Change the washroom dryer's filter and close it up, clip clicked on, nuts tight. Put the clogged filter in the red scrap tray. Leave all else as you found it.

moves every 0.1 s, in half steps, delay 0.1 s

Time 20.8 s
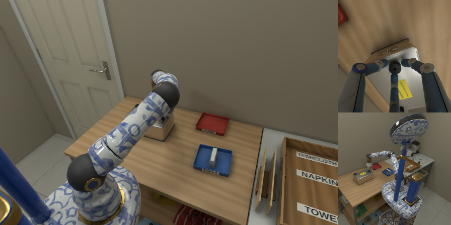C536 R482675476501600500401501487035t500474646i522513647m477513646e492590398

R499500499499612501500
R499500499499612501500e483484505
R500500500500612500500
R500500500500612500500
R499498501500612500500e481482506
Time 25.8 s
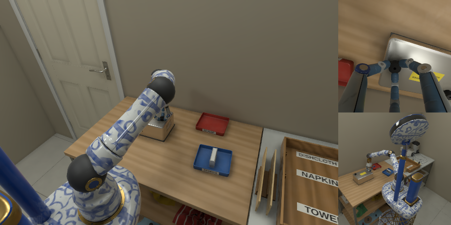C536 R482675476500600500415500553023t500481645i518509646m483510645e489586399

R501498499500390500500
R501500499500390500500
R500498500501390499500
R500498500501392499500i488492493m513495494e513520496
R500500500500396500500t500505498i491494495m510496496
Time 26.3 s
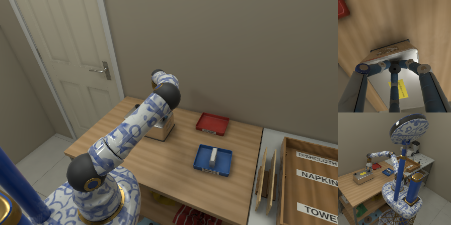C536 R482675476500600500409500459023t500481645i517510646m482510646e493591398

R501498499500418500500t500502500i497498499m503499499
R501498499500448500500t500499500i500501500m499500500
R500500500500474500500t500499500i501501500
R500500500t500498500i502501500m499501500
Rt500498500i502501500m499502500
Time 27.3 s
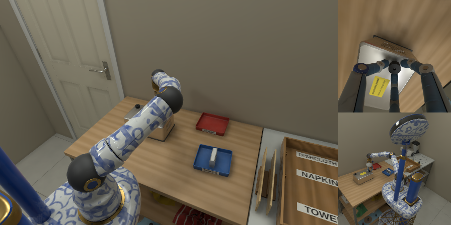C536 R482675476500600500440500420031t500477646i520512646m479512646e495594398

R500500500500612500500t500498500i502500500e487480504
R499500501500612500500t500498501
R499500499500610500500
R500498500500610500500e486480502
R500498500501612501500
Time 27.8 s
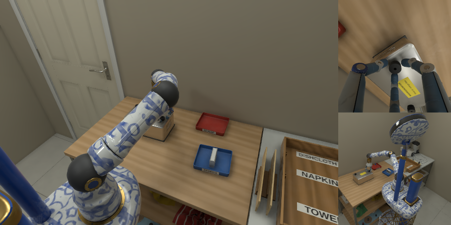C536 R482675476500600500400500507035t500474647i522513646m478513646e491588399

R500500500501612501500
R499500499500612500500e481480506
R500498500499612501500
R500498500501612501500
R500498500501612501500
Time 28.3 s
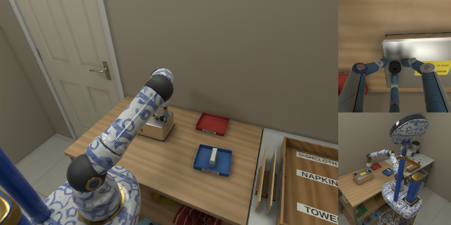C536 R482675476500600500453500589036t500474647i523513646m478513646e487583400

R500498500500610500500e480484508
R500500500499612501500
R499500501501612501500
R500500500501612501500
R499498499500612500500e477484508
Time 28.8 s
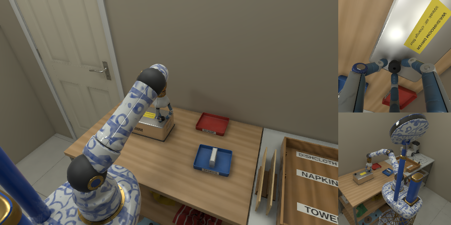C536 R482675476500600500551500586036t500474647i523513646m478513646e480578402

R500500500500612500500
R500500500500610500500
R500498500500610500500
R500498500500610500500
R500498500501612501500e476490506
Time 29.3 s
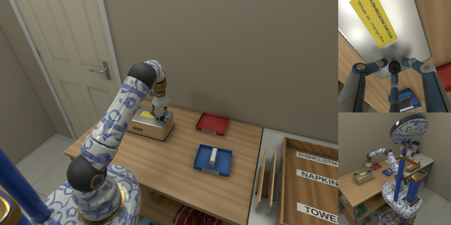C536 R482675476500600500600500502036t500474647i523513646m478513646e473574405

R499500499501612501500
R499500499500610500500
R499500501500610500500t500503500i498499500m502499500
R499500501500610500500t500505500i496498500m504498500e477494510
R500498500500604500500t500505500
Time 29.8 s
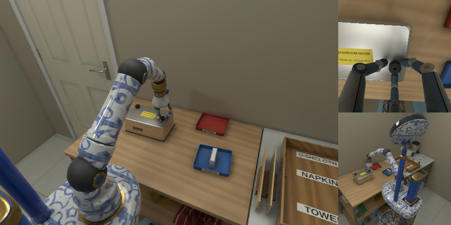C536 R482675476500600500554500416035t500474647i522513646m478512646e466572407

R501498499500568500500t500505500i496498500m504498500
R500500500500526500500t500502499i498499499m502499499
Rt500505498i493496497m506496497
Rt500508496i489494495m510494495
R500500500500492500500t500509496i488494494m511493494
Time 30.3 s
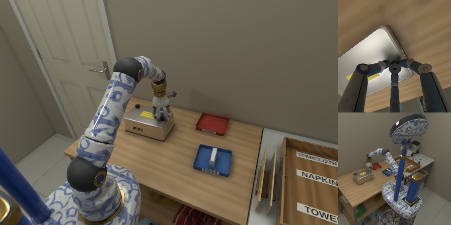C536 R482675476500600500507500400026t500480646i519510646m482511646e463571408

R500498500500456500500
R500498500500416500500m511493495
R500498500500394500500t500509496i489493494m513494494
R500498500500392500500e530508489
R500498500501392499500i490492495
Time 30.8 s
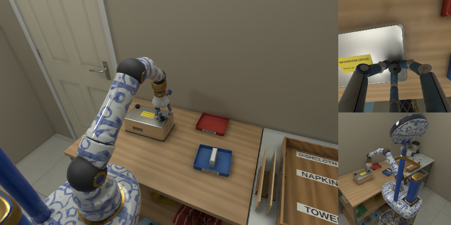C536 R482675476500600500555500416024t500481646i517511645m482509646e466572407

R501498499501392499500m514495494
R501498499499390499500e527510488
R500498500499392499500
R500498500500392500500
R503498500500392500500
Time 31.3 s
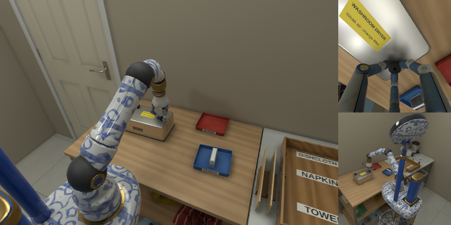C536 R482675476501600500600499500024t500481646i517510646m482510646e473574404

R503498500500390500500e532516490
R501498501500390500500
R501498501500392500500
R500498500500392500500e526518490
R500498500500390500500
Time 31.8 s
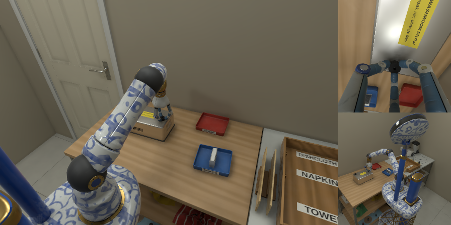C536 R482675476500600500555500583024t500480646i517510646m483509646e480578402

R501498501500392500500
R500498500500392500500e523520492
R500498500499392499500
R500498500500390500500
R500498500500390500500e523522492
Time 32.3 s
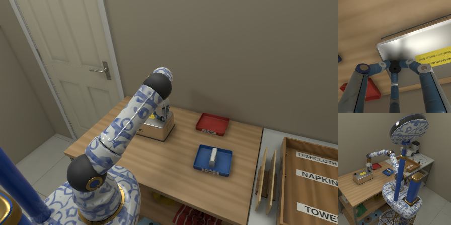C536 R482675476500600500460500592024t500481646i518510646m483510646e486583400

R500498500501390499500
R500498500501392499500
R500498500500392500500e517522495
R500498500499392499500
R501498499499390499500
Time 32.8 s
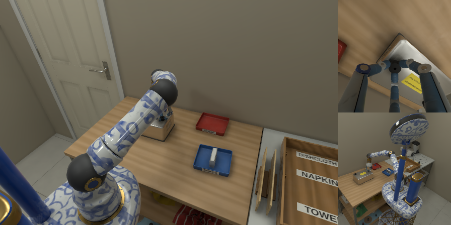C536 R482675476500600500401500517024t500481646i518510646m483510646e491588399

R501498499500390500500e514522495
R501498499500392500500
R501498499501396499500t500506498i492493496m510496496
R501498499501420499500t500502499i497498499m504499499e511516498
R501498499500448500500t500499500i501500500m500500499
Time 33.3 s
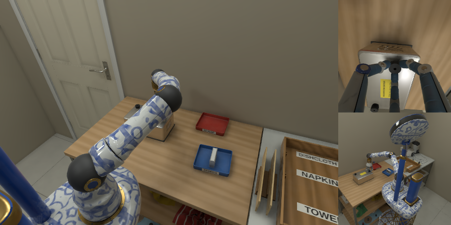C536 R482675476500600500431500427024t500481646i517510646m482510646e494593398

R501500499500474500500t500499500i501501500m499501500
Rt500498500i502501500
Rt500497500i503501500m499501500
Rm499501500
Rm499502499
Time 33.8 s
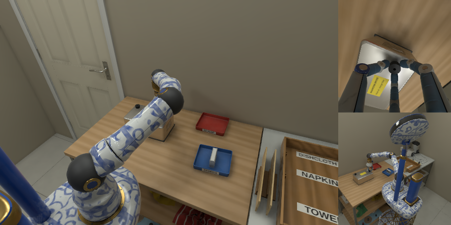C536 R482675476500600500451500413029t500478646i519512646m480511647e496595397

R500498500500508500500
R500498500500544500500t500499500m499501500
R500500500500586500500t500498500i501501500
R497500500500608500500e489482502
R499500499500612500500
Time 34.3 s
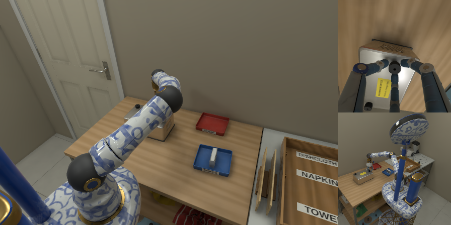C536 R482675476500600500426500432033t500476646i521512646m478513646e494593398

R500498500501612501500i501500500
R500498500501612501500t500499500e487482504
R500498500499610501500m499500500
R500500500499612501500
R499498501500612500500
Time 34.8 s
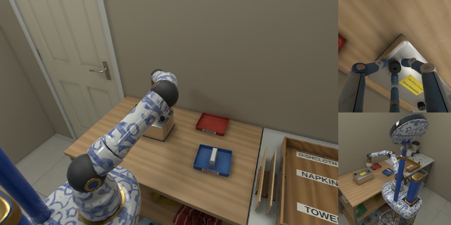C536 R482675476500600500404500527035t500474646i522512646m478513646e491588399

R500498500501610501500e484480504
R500500500501612501500
R500500500500612500500
R499498501500610500500e480482508
R500498500500612500500
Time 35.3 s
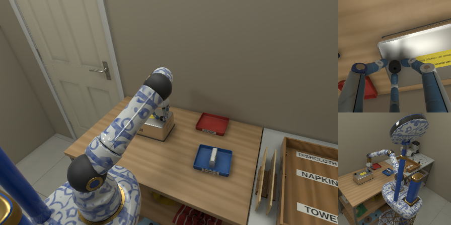C536 R482675476500600500473500596036t500474646i522512646m477513646e485582400

R501500499501612501500
R500500500501610501500
R500500500500610500500e479486506
R500498500500612500500
R499500499501612501500
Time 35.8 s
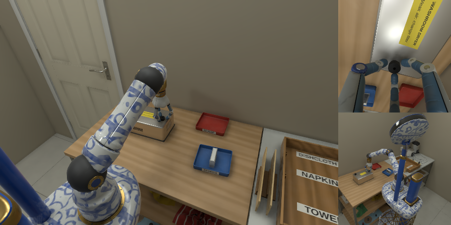C536 R482675476500600500567500574036t500474646i522512646m477513646e479577402

R499498499501612501500
R500500500500612500500e476488509
R500498500500612500500
R500500500500612500500
R499500501500610500500
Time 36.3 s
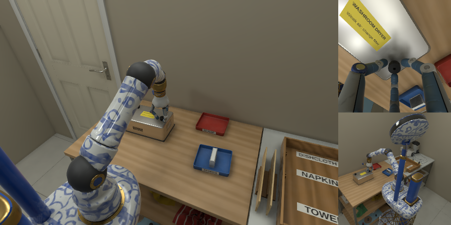C536 R482675476500600500598500481036t500474646i522512646m477513646e472574405

R499500501500610500500
R500498500501612501500t500502500i498499500m502499500e477492508
R501498499501612501500t500504500i496498500m504498500
R500500500500604500500
R497500500500566500500t500504500i496498500m504498500
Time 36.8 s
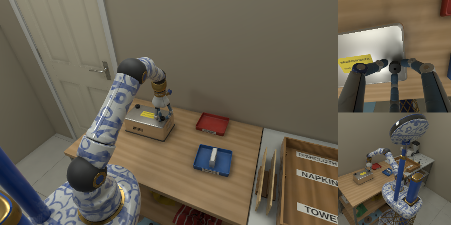C536 R482675476500600500536500407033t500476646i521512646m479512646e465571407

R499498499500526500500t500502500i499500500m501499500
Rt500502499i496498498m504498498
R500500500t500505498i491495496m508496496
R500500500500490500500t500504498i493496497m506497497
R500500500500454500500t500504498i492496497m506496497
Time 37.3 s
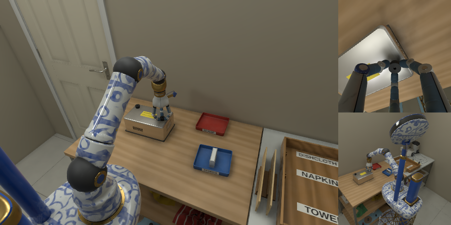C536 R482675476500600500506500400025t500480646i518510646m482510646e463571408

R500500500499416499500t500504498i492495496m507496497e526506493
R500498500499394499500t500505498i492494496m508496497
R500498500500390500500t500506498i491493496m510496496
R500498500500390500500t500507497i490493495m511495495
R500498500500390500500m512495495
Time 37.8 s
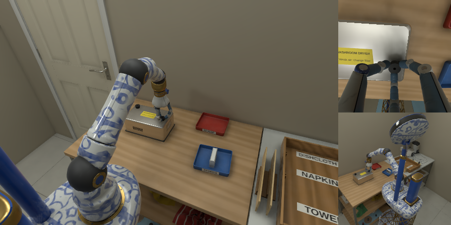C536 R482675476500600500570499429024t500480645i517510646m482509645e468572406

R500500500500390500500t500507497i489493494e532512487
R500498500500390500500
R500498500500392500500i490492494
R500498500500390500500
R500498500500390500500e530516489
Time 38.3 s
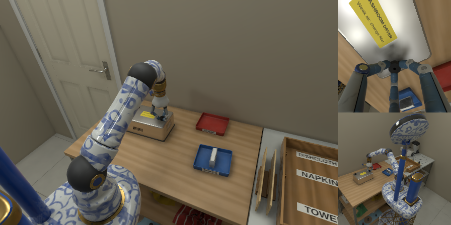C536 R482675476501600500598500520023t500480645i517510645m482509646e475575404

R500500500500390500500
R500498500500392500500
R500498500500390500500
R501500499500390500500e527522491
R501500499499390499500
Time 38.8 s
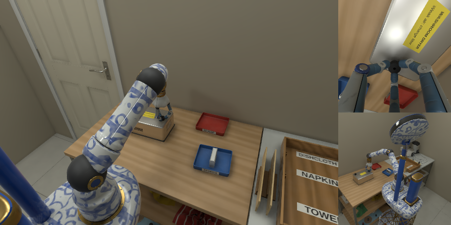C536 R482675476500600500536500593023t500480645i517509645m483509645e482579401

R500500500499392499500
R500500500500392500500
R500500500500390500500e524524494
R500500500500390500500
R500500500499390499500i488495495m510495495
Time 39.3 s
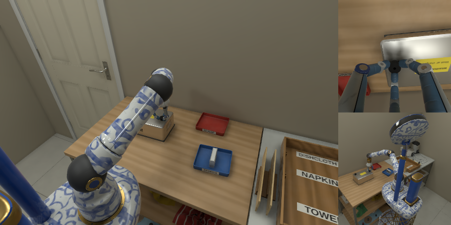C536 R482675476500600500441500581023t500480645i518509645m484509645e488584399

R501500499499396499500e517522495
R501500499500420500500
R501500499500448500500
R500498500500476500500
R500500500
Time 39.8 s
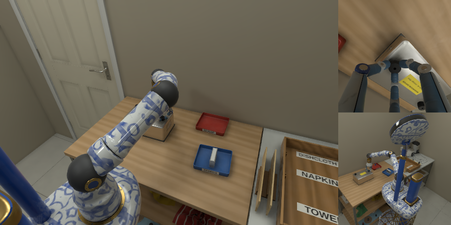C536 R482675476500600500401500514023t500481645i517510646m483510646e491589398

R500500500500500500500t500504499i493495497m506496497
hold
R501496499
R501478499500504500500
R503458497500508500500
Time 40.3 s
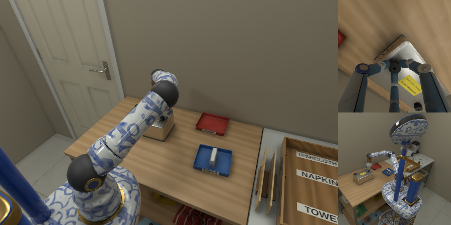C536 R482675476500600500401500511024t500480646i518510646m483509646e491589398

R510444493500520500500
R520444487500532500500
R536456480500540500500
R549474471500540500500t500506497i491495496m508496496e513484469
R558488468500540500500t500507496i490495495m509495495e518492467
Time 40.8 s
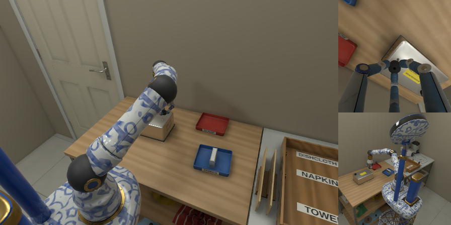C536 R486662474500600500405500531024t500480646i518509646m483509646e490581394

R559496467500540500500i489494494m510495495
R559502467499540501500t500507497i489494495
R559506467499540501500t500504499i493496497m506497498
R559514467500540500500
R554524470501540499500t500505498
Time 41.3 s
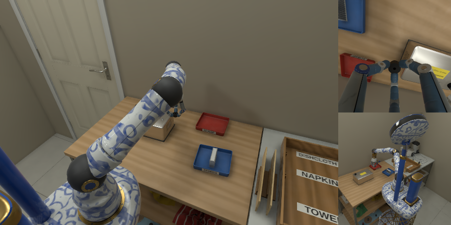C536 R501662465500600500423500564024t500480645i517509646m483509645e494580386

R546538474500540500500
R539548478500540500500
R530556483500540500500e516522496
R523560487499540499500i492496496m508496496e514524501
R516564491499538499500t500506497i491495496m509496496
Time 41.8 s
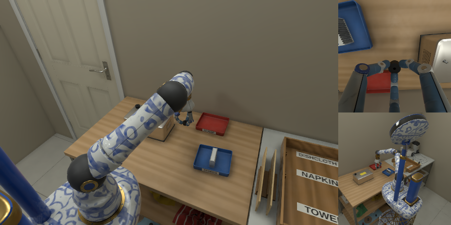C536 R513672458500600500451500587024t500480645i517509646m483509646e498582383

R512566495500538500500t500507497m510495495
R506568497501534499500t500508497i489494495m511495495
R503570497501528499500
R500566500500516500500
R500560500
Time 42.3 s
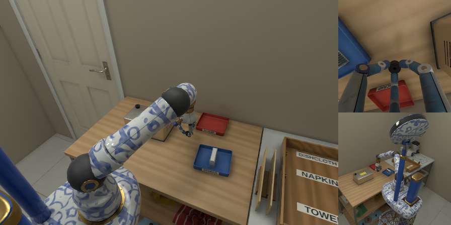C536 R516690457500600500481500598023t500480645i517509646m483509645e500589386

R500548500
R500534500501500499500
R500518500
hold
hold
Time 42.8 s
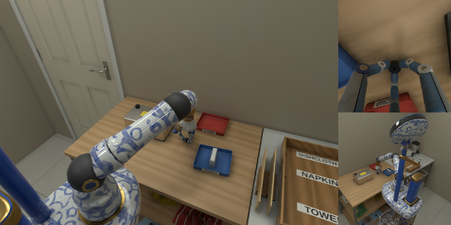C536 R516701457500600500484501599023t500480645i517509646m483509645e501595389

Rt500506497i492495496m508496496
Rt500502499i497498499m503498499
Rt500499500i501500500m499500500
Rt500499500i501501500m499501500
Rt500498500i501501500m498501500
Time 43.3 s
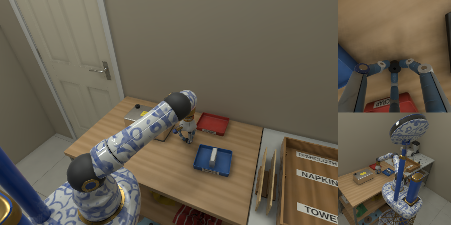C536 R516701457500600500484500599025t500479645i518510646m482510646e501595389

Rt500498500i502501500m498501500
Rt500495500i505503500m495503500
Rt500495500
Rt500495501i504503501m496503501
Rm497502501
hold
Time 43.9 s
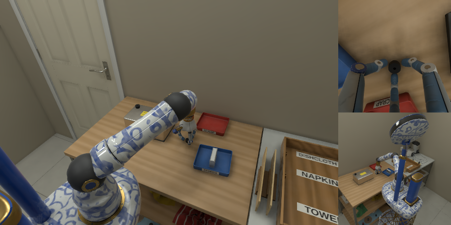C536 R516701457500600500484500599038t500473646i524513646m477513646e501595389

R500498500i501501500
R500492500e503500494
R499464499e501484486
R499438499500502500500
R499428499500514500500
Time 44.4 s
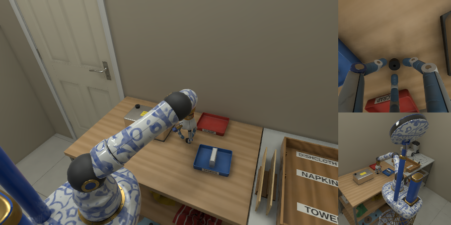C536 R516696457501600500484500599041t500472647i525515647m475514647e501594388

R499436501501528501500
R496444504501536501500
R494448505499538501500
R490450507499538501500
R487450509500538500500
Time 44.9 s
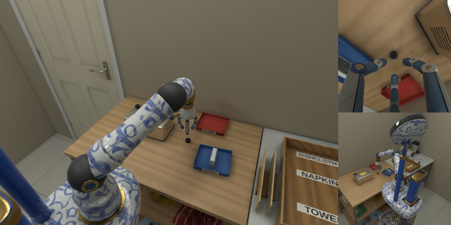C536 R515681458500600500511500599041t500472647i525515647m475514647e497584386

R483452511500540500500
R478456515499540501500e481478506
R475460517499538501500e483482508
R472464520500538500500
R468468524500538500500
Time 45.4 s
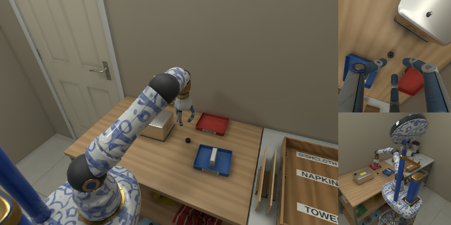C536 R510669461500600500545500589041t500472647i525515647m475514647e492577387

R464472525501540501500
R462478527501540501500
R461482528500540500500
R459486529500538500500
R459492529500538500500
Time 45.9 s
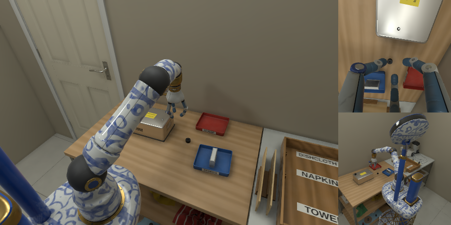C536 R500663468500600500574500567041t500472647i525515647m475514647e485573393

R459496529501538501500
R459498529500538500500
R458498531500540500500
R458498531500540500500e479506525
R459498529501538501500
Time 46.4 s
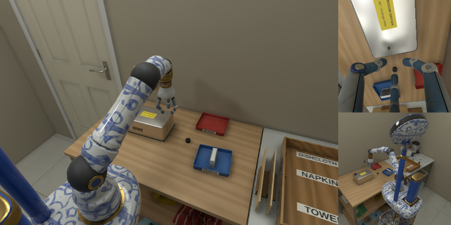C536 R489662476500600500593500537041t500472647i525515647m475514647e478573400

R459500529501538501500
R456500529500538500500
R458500531500540500500
R459500529500540500500
R458500531500538500500
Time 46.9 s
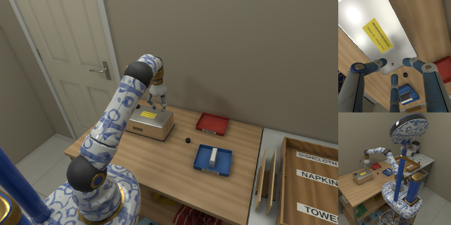C536 R478662484500600500600500502041t500472647i525515647m475514647e471575406

R458500531501538499500
R456500529501538499500
R458498528501538501500
R459498529501538501500
R460500531500540500500
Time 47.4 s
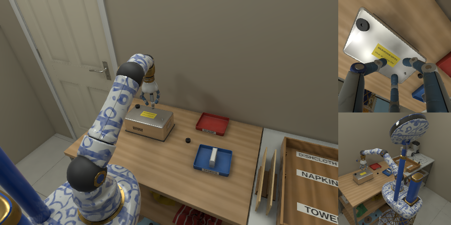C536 R467662492500600500594500467041t500472647i525515647m475514647e463577413

R458500531500540500500
R456500529500538500500
R459500529500538500500
R459500529500538500500e472528520
R458500531501540499500e474530522
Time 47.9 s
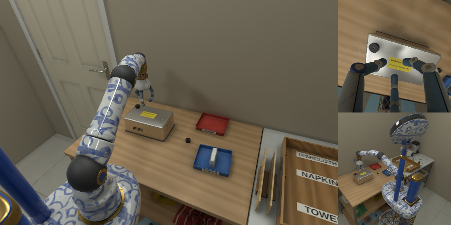C536 R456662500500600499577500436041t500472647i525515647m475514647e454583420

R458500531503540500500e469530523
R459500529501538501500
R461502528500538500500
R464506525500536500500
R477508516500524500500
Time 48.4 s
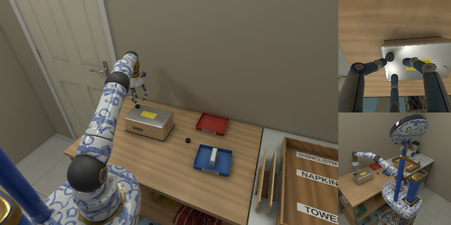C536 R445662508500600500549500413041t500472647i525515647m475514647e446592426

R493504507500510500500
hold
R500500500
hold
hold
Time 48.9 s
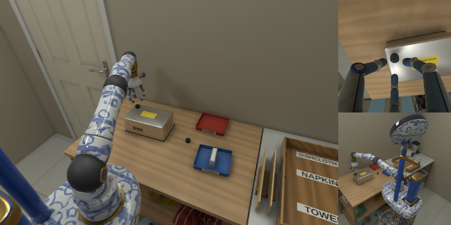C536 R443664510500600500543500410041t500472647i525515647m475514647e443597428

hold
hold
R500526500t500502499i498499499m502499499
R499552501t500505499i493496498m507496498
R499558501t500501500i498499500m502499500
R500546500t500504499i494497498m506497498
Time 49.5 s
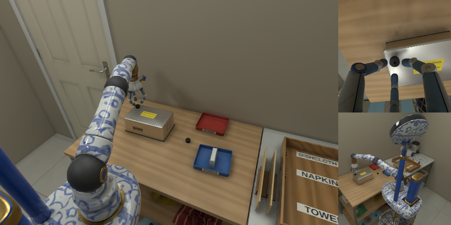C536 R443670510500600500543500410034t500474646i522513646m478512645e443598429

R500526500t500498501i502501501m497502501
R501510501
hold
R500500500
hold
hold
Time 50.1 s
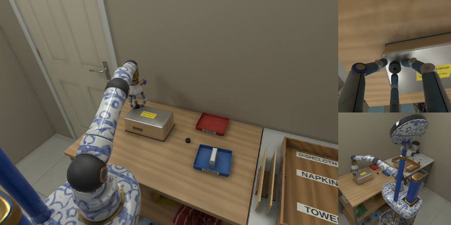C536 R443675510500600500543500410038t500473647i523513646m476514646e443601429

Rt500505500i496498500m504498500
R501500499
Rt500505500i496498500m504498500
Rt500504500i496498500m504498500
Rt500501500i500499500m501500500
Rt500504498i496497498m505497498
Rt500507497i492495496m509495496
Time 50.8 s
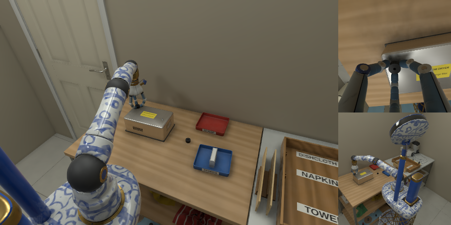C536 R443676510500600500543500410025t500480646i517510646m481511646e444600429

Rt500504498i495497497m506496497
Rt500504498i494497497m506496497
Rt500505498i493496497m508495497
R500498500500478500500t500506498m508495496
R500498500501436499500
R500498500501406499500m509496496
R500498500500396500500i493495497m510496496
R501498499500394500500t500507497i491494496m511495495
